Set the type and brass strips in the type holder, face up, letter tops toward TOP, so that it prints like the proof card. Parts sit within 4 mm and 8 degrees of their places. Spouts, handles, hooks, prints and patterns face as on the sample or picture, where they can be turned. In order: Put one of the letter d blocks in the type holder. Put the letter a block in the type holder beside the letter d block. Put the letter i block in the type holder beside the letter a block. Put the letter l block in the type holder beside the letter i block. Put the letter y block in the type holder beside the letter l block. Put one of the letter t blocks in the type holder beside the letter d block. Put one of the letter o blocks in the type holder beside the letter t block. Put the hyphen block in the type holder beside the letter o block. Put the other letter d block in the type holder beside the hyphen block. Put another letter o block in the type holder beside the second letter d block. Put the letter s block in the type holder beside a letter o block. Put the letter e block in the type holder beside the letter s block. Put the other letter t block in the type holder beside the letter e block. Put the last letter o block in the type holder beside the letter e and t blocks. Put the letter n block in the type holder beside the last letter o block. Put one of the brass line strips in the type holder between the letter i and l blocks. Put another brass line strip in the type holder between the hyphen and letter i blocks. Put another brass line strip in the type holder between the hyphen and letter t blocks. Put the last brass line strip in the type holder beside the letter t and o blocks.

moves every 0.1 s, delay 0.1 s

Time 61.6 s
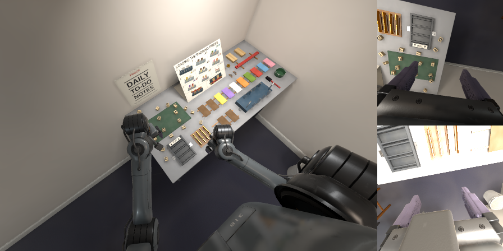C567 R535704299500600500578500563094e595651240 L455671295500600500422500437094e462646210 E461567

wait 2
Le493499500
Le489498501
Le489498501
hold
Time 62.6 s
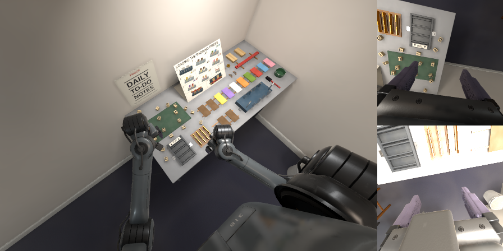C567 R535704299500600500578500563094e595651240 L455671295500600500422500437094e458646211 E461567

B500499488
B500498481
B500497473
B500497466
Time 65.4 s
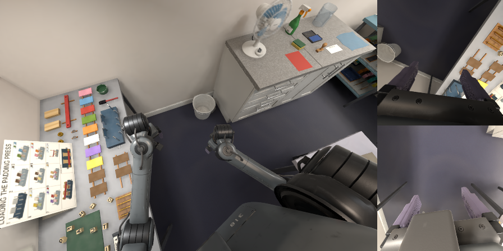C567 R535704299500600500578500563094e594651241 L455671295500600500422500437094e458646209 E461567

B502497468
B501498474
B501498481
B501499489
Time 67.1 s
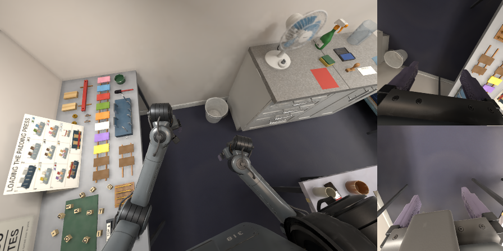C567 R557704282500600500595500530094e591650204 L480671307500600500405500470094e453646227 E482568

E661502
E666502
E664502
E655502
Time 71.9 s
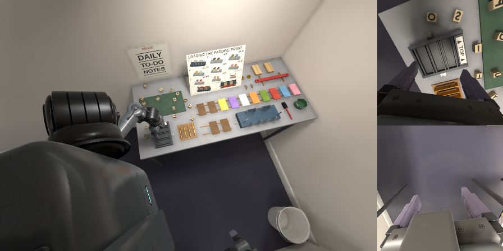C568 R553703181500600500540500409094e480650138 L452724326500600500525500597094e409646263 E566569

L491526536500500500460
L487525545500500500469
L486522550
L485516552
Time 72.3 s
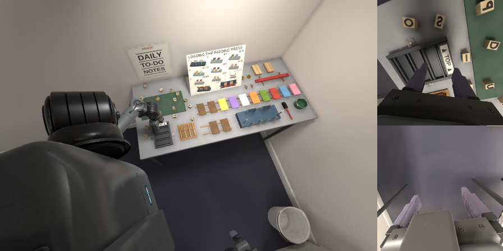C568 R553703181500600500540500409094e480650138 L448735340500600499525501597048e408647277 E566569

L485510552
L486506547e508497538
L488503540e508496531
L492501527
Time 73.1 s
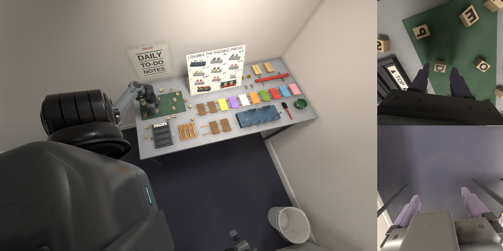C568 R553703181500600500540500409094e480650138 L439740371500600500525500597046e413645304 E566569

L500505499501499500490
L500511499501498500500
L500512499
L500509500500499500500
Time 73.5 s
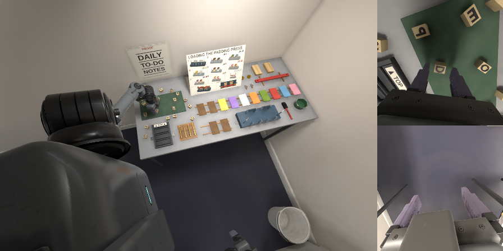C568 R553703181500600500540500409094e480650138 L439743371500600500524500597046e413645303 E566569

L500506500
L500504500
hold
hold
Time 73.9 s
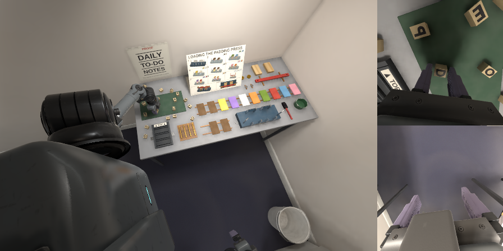C568 R553703181500600500541500409094e480650138 L439746371500600500523500597036e414645304 E566569

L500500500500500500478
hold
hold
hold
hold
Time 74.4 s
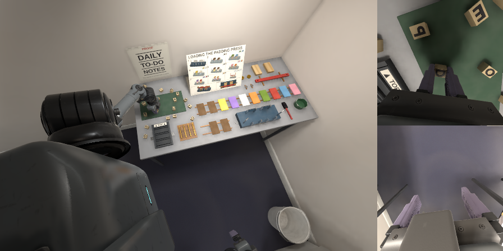C568 R553703181500600500540500409094e480650138 L439746371500600500523500597025e414645304 E566569

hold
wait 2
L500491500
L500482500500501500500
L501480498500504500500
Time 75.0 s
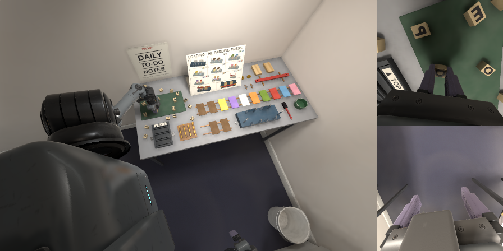C568 R553703181500600500540500409094e480650138 L439743371500600501523500597025e413645304 E566569

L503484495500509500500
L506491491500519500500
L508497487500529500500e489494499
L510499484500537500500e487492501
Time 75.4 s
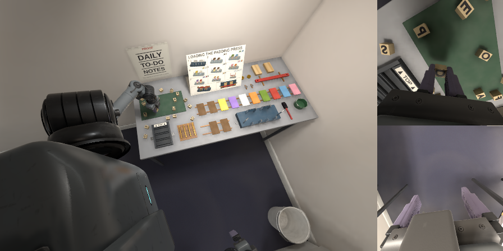C568 R553703181500600500541500409094e480650138 L441738368500600501544499590025e410644302 E566569

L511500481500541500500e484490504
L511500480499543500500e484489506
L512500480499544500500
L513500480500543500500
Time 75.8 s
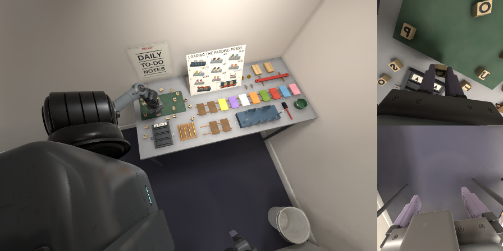C568 R553703181500600500540500409094e480650138 L446737360500600500589500546025e403640303 E566569

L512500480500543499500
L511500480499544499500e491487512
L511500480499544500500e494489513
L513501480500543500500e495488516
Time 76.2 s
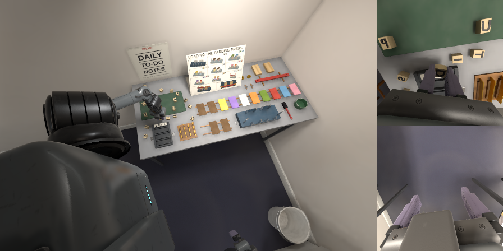C568 R553703181500600500541500409094e480650138 L451738351500600500598500480025e398634309 E566569

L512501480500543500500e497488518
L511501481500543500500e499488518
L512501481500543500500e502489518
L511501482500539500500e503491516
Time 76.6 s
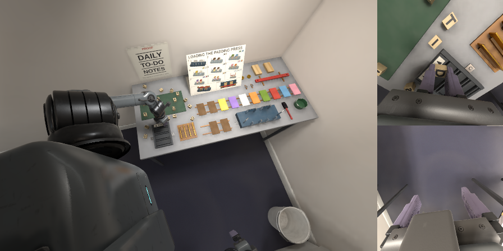C568 R553703181500600500541500409094e480650138 L456738342500600500565500424025e397628316 E566569

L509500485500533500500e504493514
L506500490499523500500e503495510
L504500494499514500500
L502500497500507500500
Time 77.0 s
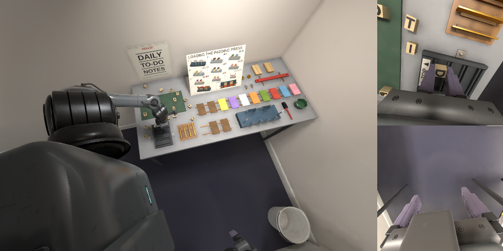C568 R553703181500600500541500409094e480650138 L460738336500600500526500404025e398625322 E566569

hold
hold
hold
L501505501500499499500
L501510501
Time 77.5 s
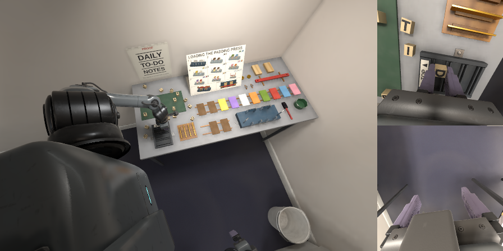C568 R553703181500600500541500409094e480650138 L460738336500600500522500403025e399625323 E566569

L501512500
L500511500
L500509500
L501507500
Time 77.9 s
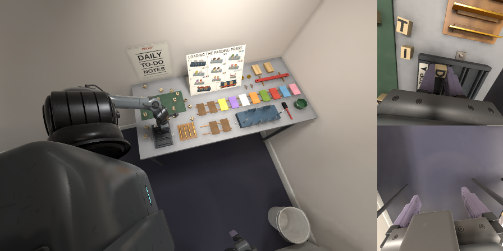C568 R553703181500600500540500409094e480650138 L460743336500600500523500403025e400627322 E566569

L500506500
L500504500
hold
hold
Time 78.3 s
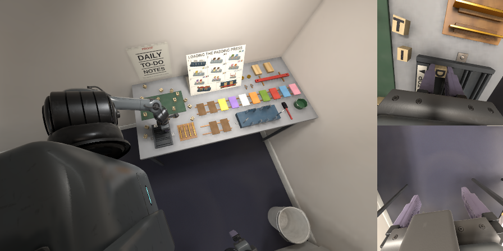C568 R553703181500600500541500409094e480650138 L460745336501600500523500403025e401628322 E566569

L500500501500500500510
L500500501500500500507
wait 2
L500500500
hold
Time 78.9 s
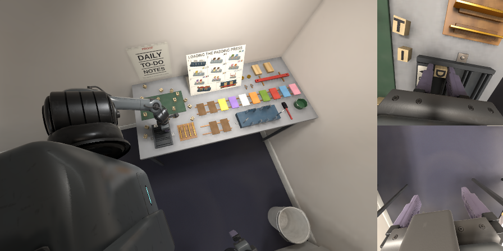C568 R553703181500600500540500409094e480650138 L460745336501600500523500403032e402628322 E566569

L500499499
L500492500
L500484502500500500514
L501483507e495493503
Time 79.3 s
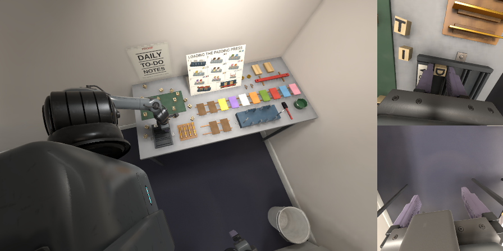C568 R553703181500600500541500409094e480650138 L461743336501600500523500403032e401627322 E566569

L503487515500500499500
L505493530501499497500
L507498545501499496500
L510500556501499495500
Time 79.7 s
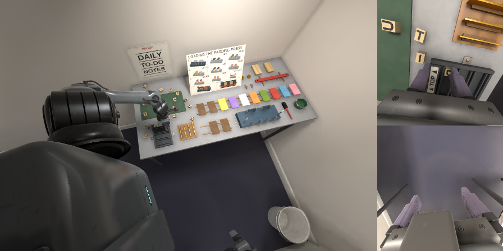C568 R553703181500600500541500409094e480650138 L462738346503600501524500403046e400624325 E566569

L511500563502498494500e520502515
L511500566502498493500e525504514
L510500564502498494500e530504516
L510500559502499495500e533504516
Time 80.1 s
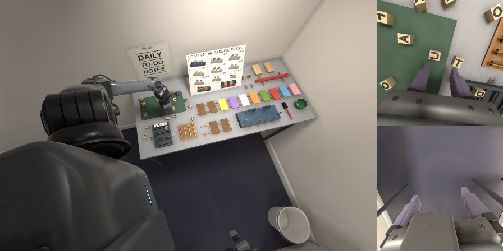C568 R553703181500600500541500409094e480650138 L467739373513599503526500404046e410625332 E566569

L508501550502499495500
L505501534501499497500
L502501521501499498500
L501501510
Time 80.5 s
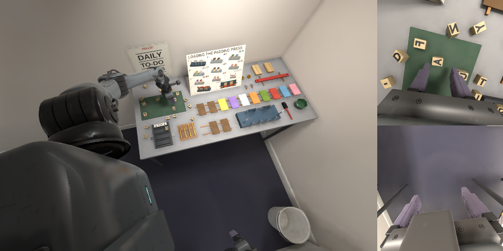C568 R553703181500600500540500409094e480650138 L470739392519598505528500404046e424626338 E566569

hold
hold
hold
L501506500500499501490
L503512499500498501500
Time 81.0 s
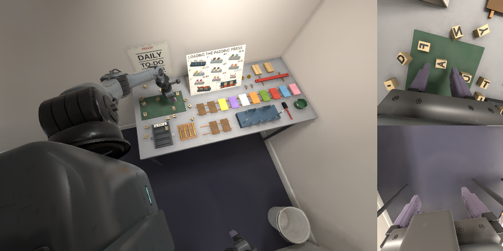C568 R553703181500600500540500409094e480650138 L470739394519598506528500404046e426626339 E566569

L504514499500498500500
L502512500
L501507501
L501504501
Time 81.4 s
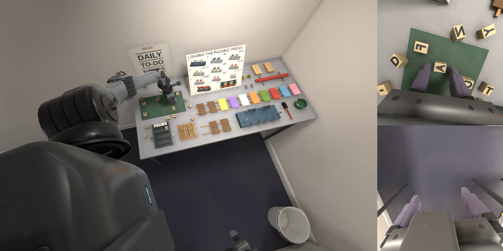C568 R553703181500600500540500409094e480650138 L471744394519598506530500405036e432629338 E566569

hold
hold
hold
L499500500500500500478
hold
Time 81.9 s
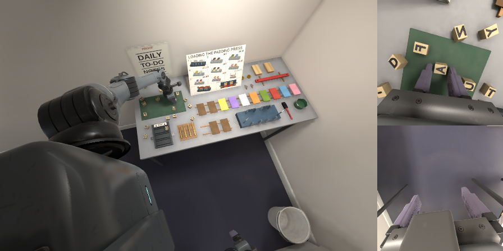C568 R553703181500600500541500409094e480650138 L472745394519598506530500405036e434629338 E566569

L500500500
hold
hold
hold
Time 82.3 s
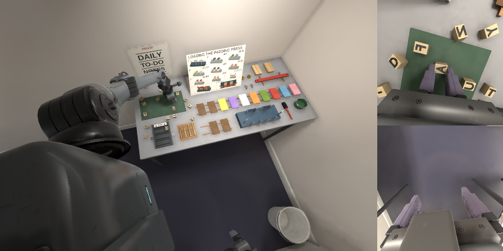C568 R553703181500600500540500409094e480650138 L472745394519598506530500405025e434629338 E566569

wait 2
L500491500
L500482499
L497481495
L496484488
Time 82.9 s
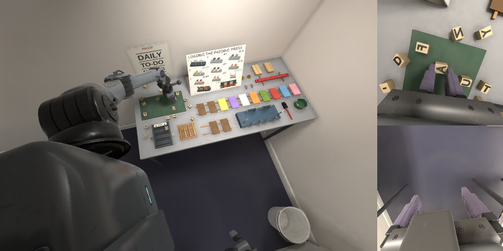C568 R553703181500600500541500409094e480650138 L472740394519598506530500405025e429628338 E566569

L493491475500501500500e467495490
L489497464e464497485
L486500453500502500500e461495482
L485500448e460493480
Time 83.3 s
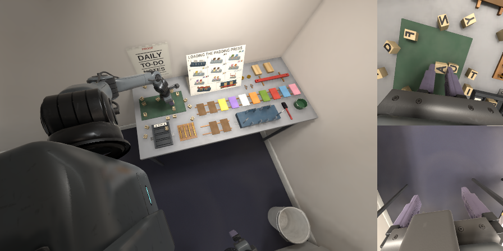C568 R553703181500600500541500409094e480650138 L468737381518598506529501404025e414625335 E566569

L484501446500502499500e463492479
L484501445499502499500e467491479
L485501446499502500500e471492479
L485502447500502500500e474493479
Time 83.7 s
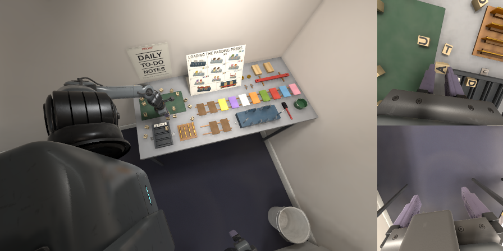C568 R553703181500600500541500409094e480650138 L460737357519598505526500403025e398621326 E566569

L486502451500502500500e478493480
L487501458500502499500e482494482
L492501472
L495501483500501500500
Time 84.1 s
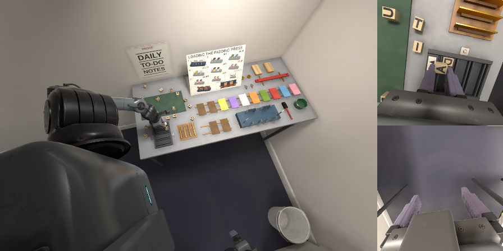C568 R553703181500600500540500409094e480650138 L454738337519598505523500403025e388618317 E566569

L499500492
hold
L499500500
hold
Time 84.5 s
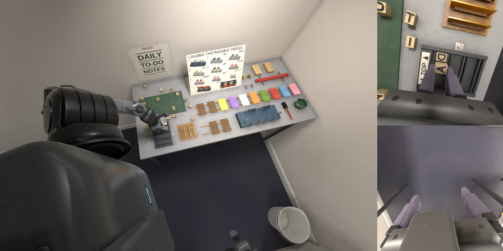C568 R553703181500600500540500409094e480650138 L454738334519598505523500403025e386617315 E566569

hold
hold
L500505500
L500510500
L501512500499500500500
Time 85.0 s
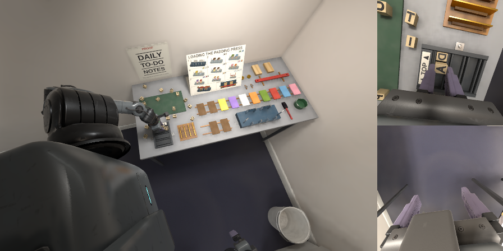C568 R553703181500600500540500409094e480650138 L453738334519598505523500403025e386618315 E566569

L501511500
L501509500
L501507501
L500505501
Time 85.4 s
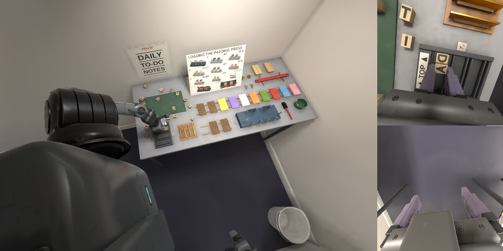C568 R553703181500600500540500409094e480650138 L454743334519598504523499403025e389621315 E566569

L500503500
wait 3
L500500500500500500510
L500500500500500500507
hold
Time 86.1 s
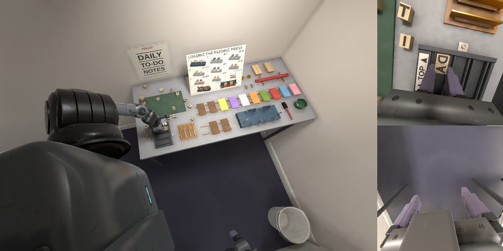C568 R553703181500600500540500409094e480650138 L454745334519598504523499403025e389622314 E566569

hold
hold
hold
L500496500
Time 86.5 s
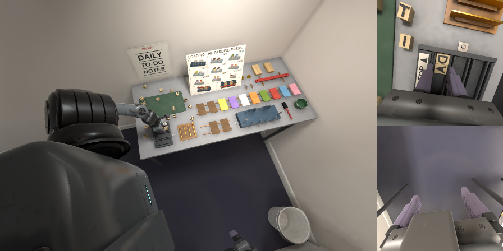C568 R553703181500600500540500409094e480650138 L454745334519598504523499403032e389622314 E566569

L500489500
L500487502500498500514e494493499
L499490504500494501500
L498494506500487502500
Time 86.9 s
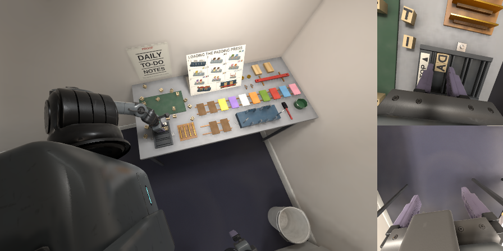C568 R553703181500600500541500409094e480650138 L454741335519598504524500403032e388620315 E566569

L496497511499478503500
L494500515498470503500
L494500517497465504500e505517483
L494500518497462504500e509520482
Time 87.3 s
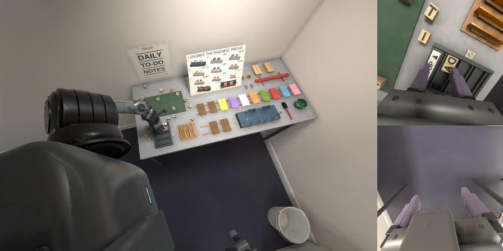C568 R553703181500600500540500409094e480650138 L452740339513599508553500415046e387622311 E566569

L494501518496462503500e512520485
L493501518496462503500e515520488
L493501518495461503500e518521490
L495502516495464502500e519519492
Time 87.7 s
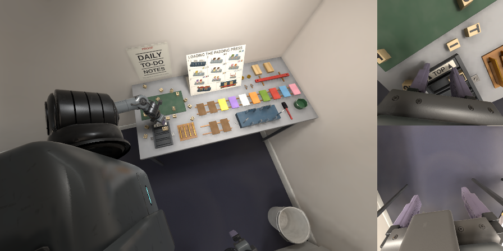C568 R553703181500600500540500409094e480650138 L449740347504600507591499459046e392631304 E566569

L496502514496468501500e518516494
L496501511497475501500
L497500507498483500500
L499500504499491500500
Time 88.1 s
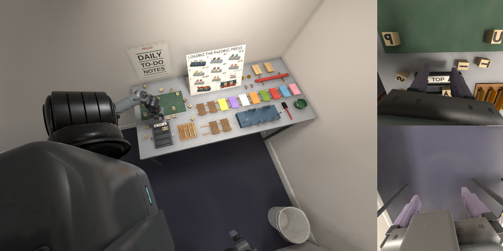C568 R553703181500600500541500409094e480650138 L447740353500600501600500506046e400638302 E566569

hold
hold
L499500500500500500500
hold
